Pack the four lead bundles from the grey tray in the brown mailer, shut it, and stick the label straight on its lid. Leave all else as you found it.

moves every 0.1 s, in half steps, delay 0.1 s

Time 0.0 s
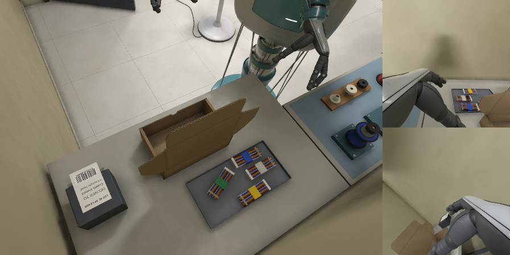C562 R500627421535501406406500465096t515488623i521606624m504606625e530630542 L581628358447571454430494571096t515512623i521394624m504394625e625557353

hold
R492506491503504502500t500506501i500494501m500494500 Lt500494501i500506501m500506500
R481514476508510506500t500511501i500489501m500488500 Lt500489501i500511501m500512500
R469524455514516511500t500511501i500488501m500488500 Lt500489501i500512501m500512500
R463530436519520514500t500512500i500488500m500488500 Lt500488500i500512500m500512500
R468528419523518517500t500512500i500489500m500488500 Lt500488500i500511500m500512500
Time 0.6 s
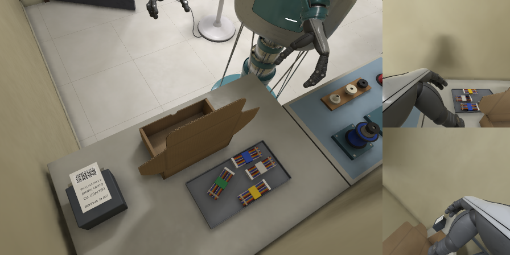C562 R495631415527510404404497473081t515499624i521594626m504595625e530636537 L581628358447571454430494571081t515501624i521406626m504405625e625557353

R476522408528512516500t500512500i500489500m500488500 Lt500488500i500511500m500512500
R484512404531506515500t500513500i500489500m500488500e435532395 Lt500494500i500502500m500502500
R491504404531502515500t500512500i500489500m500488500e427516394 Lt501482498i500510499m500505499
R495496409531498515500t500510500i500488500m500488500 Lt500497500i500503500m500503500
R497488416532496514500t500509500i500493500m500490500 Lt500491499i500508499m500506499
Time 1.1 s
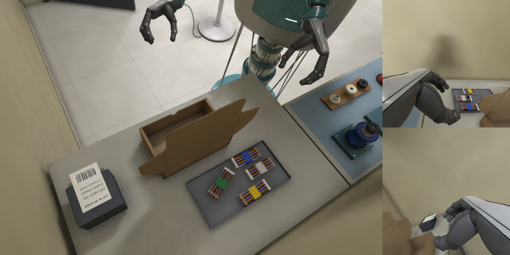C562 R490636391516536408403489478045t515517624i521577626m504577625e518648510 L581628358447571454430494571051t516484624i521419625m504416625e625557353

R496484428533494512500t500507500i500494500m500495500 Lt499505500i500499500m500502500
R492486440533496512500t500503500i500496500m500497500 Lt500504500
R485490457533498509500t500499500i500499500m500499500
R480496473529500504500t500505499i500495499m500497499
R482500487519500501500t500502500i500499500m500499500
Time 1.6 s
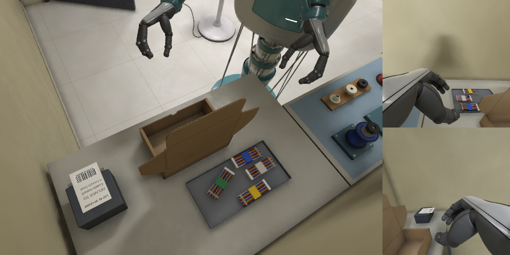C562 R488634375514562423405487472031t515523624i521569626m504569625e503644485 L581628358447571454430494571051t515486624i521420625m504420625e625557353

R491500496509500502500t500505499i500496499m500498499
Rt500499500i500501500m500501500
Rt500499500
hold
hold
Ri500501500 L498502499503494502500
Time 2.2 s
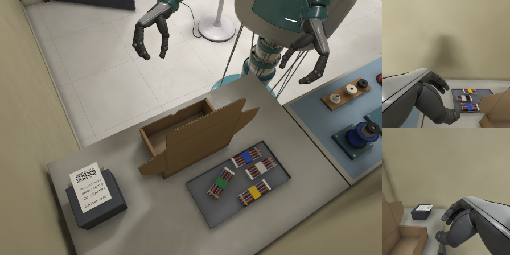C562 R486634374514567427405488471027t515525624i521567625m504568625e500641481 L581628358447571454430494571051t515486624i521420625m504420625e625557353

L495504494510480510500
L490508490519462521500
L485512487527444530500e511518488
L482516487537426537500e514520488
L481516489544408542500
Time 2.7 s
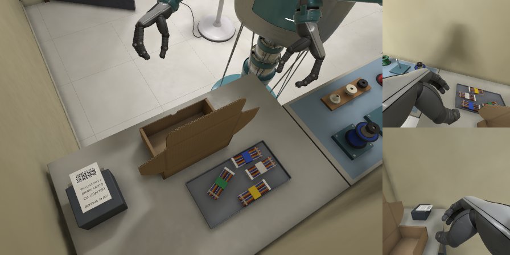C562 R486634374514567427405488471028t515525624i521568625m504568625e500641481 L579630356451570448414472543051t515486624i521420625m504420625e627560352

L478514493551396545500
L472506497554386545500
L469496502558382540500
L465486504561384535500
L463476500560392529500
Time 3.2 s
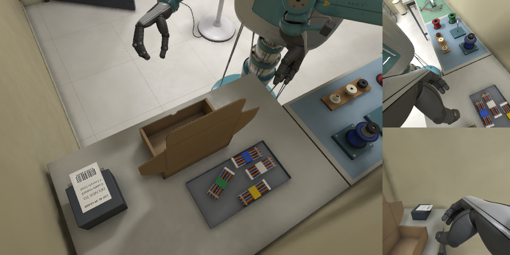C562 R486634374514567427405488471028t515525624i521568625m504568625e500641481 L573632355477582448442445440051t515486624i521420625m504420625e632570347

L464470496556404521500
L469468492548422516500
L474472491537442510500
L484480491524464508500
hold
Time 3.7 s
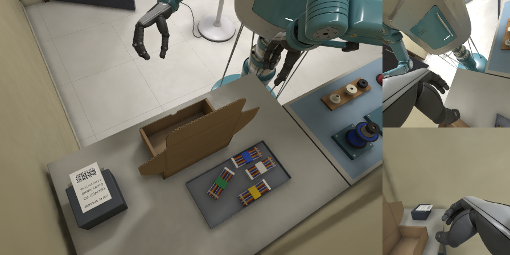C562 R486634374514567427405488471028t515525624i521568625m504568625e500641481 L566625355492597476509477403051t515486624i521420625m504420625e638577345

L498498499502498501500
hold
L500500500500500500500
hold
B501498500
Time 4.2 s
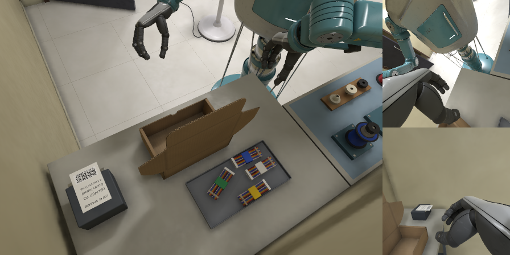C562 R486634374514567427405488471028t515525624i521568625m504568625e500641481 L565625354492597479513480403051t515486624i521420625m504420625e638578345

B505492502
L499500502 B513481505
Le497492500 B520470509
L493502500 B526460511
B531453512
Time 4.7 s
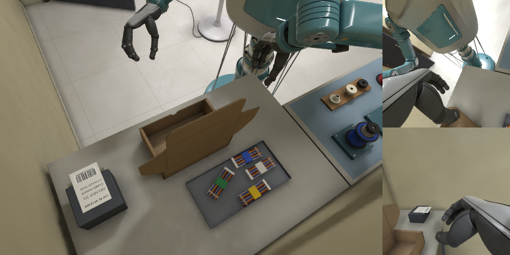C562 R477634372515567428406488469028t515525624i521568625m504568625e491641479 L556625354492597479515480403051t515486624i521420625m504420625e632577345

B534450513
B534449514
B533450514
B530454513
B526461511
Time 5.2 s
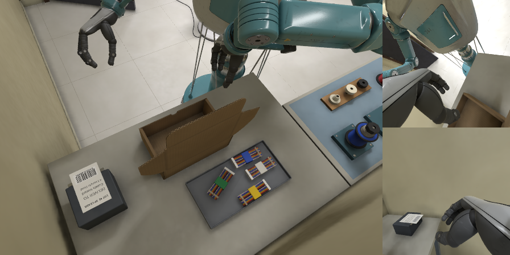C562 R449634365519567428407488464028t515525624i521568625m504568625e459641473 L529625351493597478519480404051t515486624i521420625m504420625e605577346

B520469508
B514480506
B506491503
hold
hold
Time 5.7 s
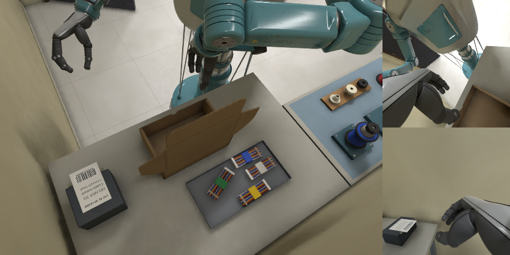C562 R436634361521567429408488462028t515525624i521568625m504569625e441641469 L517625349494597478522480404051t515486624i521420625m504420625e591577346

hold
hold
hold
hold
hold
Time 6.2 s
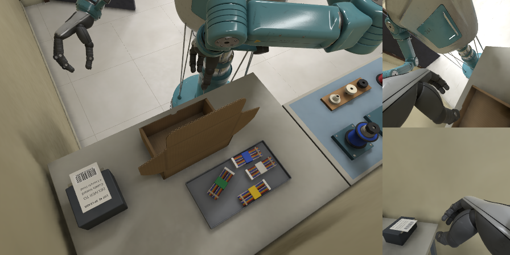C562 R437634361520567429408488462028t515525624i521568625m504569625e441641469 L518625349494597478522480404051t515486624i521420625m504420625e591577346

R500510500e524528491 L498510499e495546496
R498526499e553564479 L498526499e488604493
R500544497e569588471 L501544498e480634493
R500546497e568588468 L500546497e478628496
R500538500e563576465 L500536500e476608499
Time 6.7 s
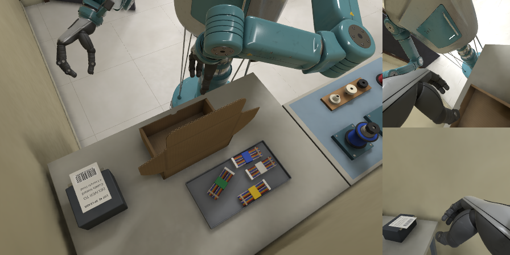C562 R437641361521567429408488462028t515525624i521568625m504569625e450652466 L517631349494597478522480404051t515486624i521420625m504420625e589594345

R500520503e559554467 L500520503e476578505
Re545526476 L502504501e484542505
Le492514504
hold
hold
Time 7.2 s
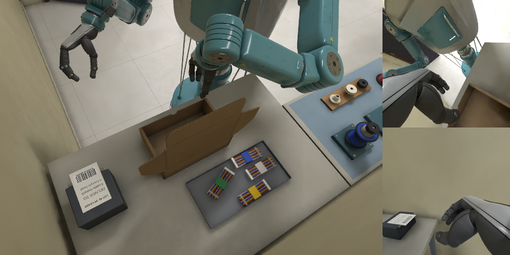C562 R437644361520567429408488462028t515525624i521568625m504569625e462664459 L518634349494597478522480405051t515486624i521420625m504420625e585612345

R500500500
L497498498
L483486485503494500500e490474497
L467472471506488499500e479446495
L450454450507480500500e460428498
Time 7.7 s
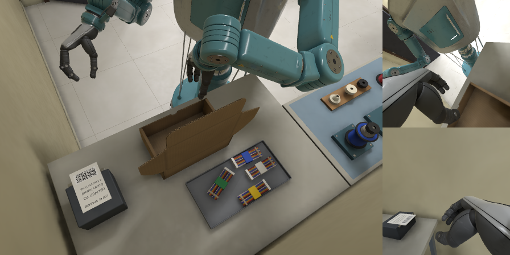C562 R437644361520567429408488462028t515525624i521568625m504569625e462663459 L515633347495598479524481405051t515486624i521420625m504420625e584610345

L440442436507474500500e438430507
L442436430504468498500e427430515
L451438432501466496500e431424523
L461442434495464496500e443420527
L471448439492462497500
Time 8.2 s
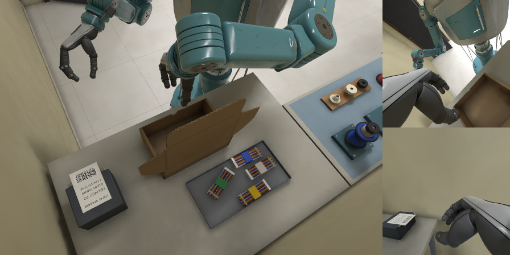C562 R437644361520567429408488462028t515525624i521568625m504569625e462663459 L502618331502599483547484413051t515486624i521420625m504420625e569591348

L481454444488462496500
L488462449486464495500
L496466452482464494500
L502470457481466496500
L508476459478468496500
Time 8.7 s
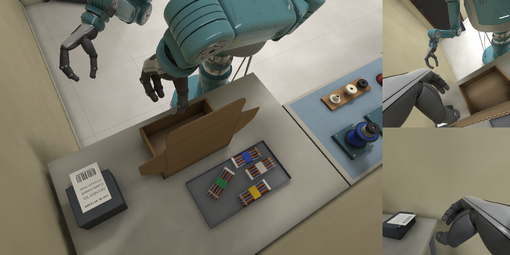C562 R437644361520567429408488462028t515525624i521568625m504569625e462663459 L499607317513596474572473436051t515486624i521420625m504420625e557576356

L514480461478468496500
L516484465477468498500
L519486467477470498500
L525490469474472498500
L530494470474472498500
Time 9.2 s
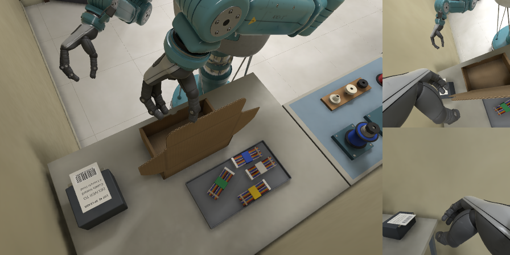C562 R437644361520567429408488462028t515525624i521568625m504569625e462663459 L504602307524589461585461465051t515486624i521420625m504420625e563574353

L533500472473474500500
L536502472470474500500
L542508474470476500500
L548514476469478502500
L555524476469480505500
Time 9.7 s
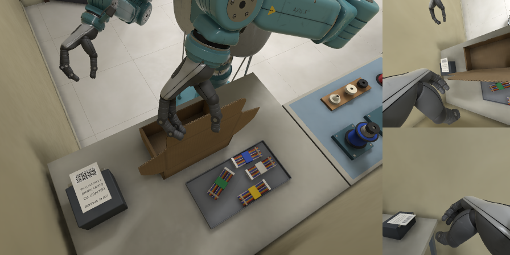C562 R437644361520567429408488462028t515525624i521568625m504569625e462663459 L514602299535576446590456497051t515486624i521420625m504420625e578576347

L561532478469482505500
L570548479471486506500
L576566481476494509500e604538494
L575582489487502511500
L568590495502512511500
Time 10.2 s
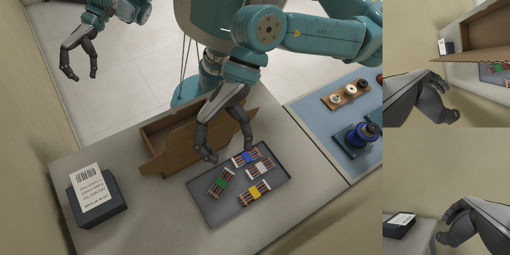C562 R437644361520567429408488462028t515525624i521568625m504569625e462663459 L531614293538563433592464518051t515486624i521420625m504420625e600583344

L552592501514518511500
L538588503523522509500
L524578505527526507500
L515568503527526507500
L509562504528526506500
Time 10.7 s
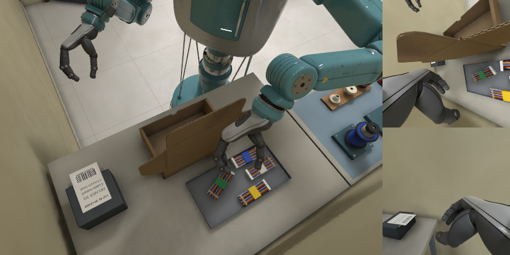C562 R437644361520567429408488462028t515525624i521568625m504569625e462663459 L542637294520576438596471495051t515486624i521420625m504420625e619595347

L505558506528526506500
L501554506528526506500
L499550504527526507500
L496550505527528507500
L494548505527528507500
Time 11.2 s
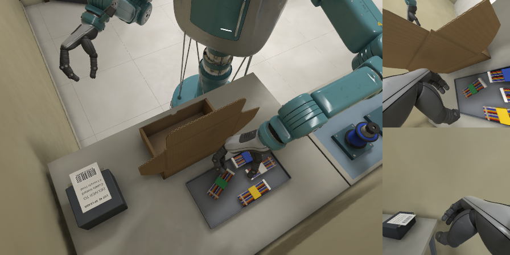C562 R437644361520567429408488462028t515525624i521568625m504569625e462663459 L542652296503590456593481467051t515486624i521420625m504420625e620602347

L492546504525528506500
L492544504524528508500
L492540504522526507500
L493534502518520506500
L496520502510512503500
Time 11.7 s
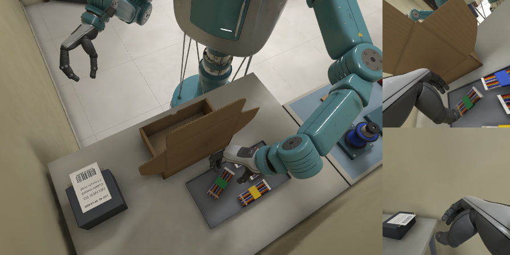C562 R437644361520567429408488462028t515525624i521568625m504569625e462663459 L539663298489597479582497443051t515486624i521420625m504420625e609609345

L499508502
hold
L500500500500500500500
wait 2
L500520497t500499500
L499542494t500492500i500504500m500502500e486512502
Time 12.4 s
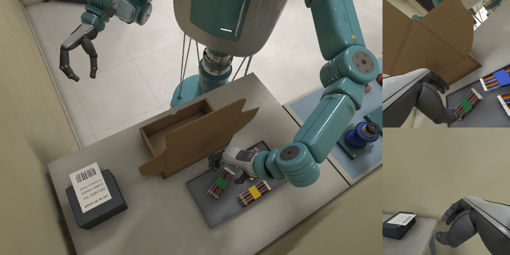C562 R437644361520567429408488462028t515525624i521568625m504569625e462663459 L539665298487597482580500440051t515486624i521420625m504420625e604611345

L499556494t500498500i500502500e480518503
L499556494t500494500i500504500e478522503
L498552496t500487498i500509499m500505499e476522505
L497546498t500501500i500500501m500501500e476520505
L500540497i500498501e479516505
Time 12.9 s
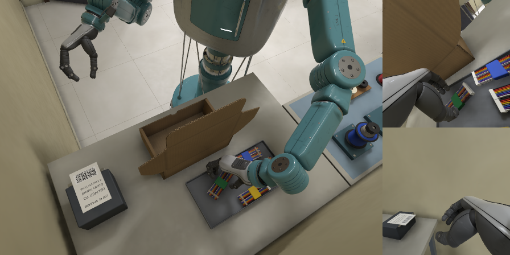C562 R437644361520567429408488462028t515525624i521568625m504569625e462664459 L539678297487598482580500440041t516479624i521425625m504422625e599616346

L500534500i500495500
L500520500m500499501
L500510500
hold
Li500498501
